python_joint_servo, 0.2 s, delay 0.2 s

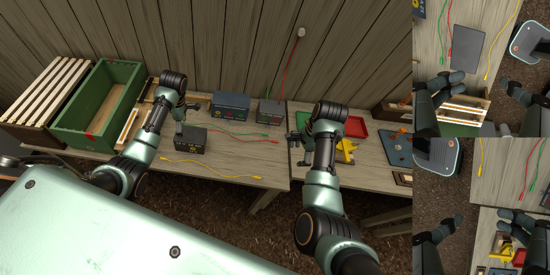R joints 30 -10 71 -8 -101 -20, 571 -161 237, 0 0 -100, 92 39 0, 57, tips 0 -41 141, 12 33 134, -12 33 134. L joints 22 9 83 8 -105 22, 529 297 235, 0 0 -100, -92 -39 0, 57, tips 0 40 140, 12 -34 134, -12 -34 134. Torso joints 932. Base. Camera 120 26 900, 50 20 -84, 36 -93 0
right.servo_j([0.523, -0.167, 1.232, -0.144, -1.760, -0.342])
right.gripper.move(0.057)
right.move_thumb(0.000, -0.041, 0.141)
right.move_index(0.012, 0.033, 0.134)
right.move_middle(-0.012, 0.033, 0.134)
left.servo_j([0.375, 0.152, 1.456, 0.145, -1.834, 0.381])
left.gripper.move(0.057)
left.move_thumb(0.000, 0.040, 0.140)
left.move_index(0.012, -0.034, 0.134)
left.move_middle(-0.012, -0.034, 0.134)
torso.move(0.932)
base.move(0.000, 0.000, 0.000)

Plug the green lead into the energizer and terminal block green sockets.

right.servo_j([0.513, -0.188, 1.189, -0.162, -1.711, -0.048])
right.gripper.move(0.037)
right.move_thumb(0.000, -0.029, 0.129)
right.move_index(0.012, 0.026, 0.130)
right.move_middle(-0.012, 0.026, 0.130)
left.servo_j([0.357, 0.173, 1.430, 0.166, -1.783, 0.095])
left.gripper.move(0.038)
left.move_thumb(0.000, 0.028, 0.130)
left.move_index(0.012, -0.028, 0.131)
left.move_middle(-0.012, -0.028, 0.131)
